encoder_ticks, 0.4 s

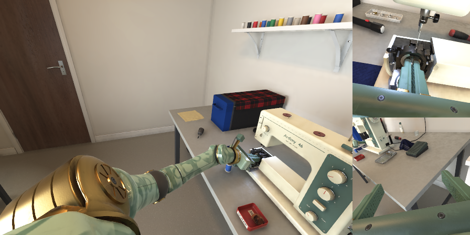R joints -52 33 58 117 -61 68 -104, 296 -452 157, 79 55 -26, 57 -82 0, 106. L joints 39 33 -11 67 -120 30 -46, 716 406 63, 92 -18 -34, -21 -98 -5, 3. Torso joints 251. Base. Head 63 27. Camera 146 81 554, 41 79 -46, 89 -46 0
1460,2421,2708,3381,1351,2821,868,106,2486,2429,1920,2815,677,2390,1529,3,251,0,0,2048,2761,2358

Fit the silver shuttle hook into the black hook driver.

1460,2421,2708,3381,1351,2820,868,106,2489,2429,1919,2812,679,2394,1531,18,251,0,0,2048,2761,2358
